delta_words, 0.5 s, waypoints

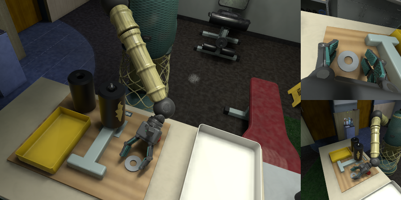R 4 725 392, -46 56 -69, -83 1 56, 78. Camera 778, 7 71 70, 100 -9 0

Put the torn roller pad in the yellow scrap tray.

R left 10 up 131 away 27 ccw 7 open 16
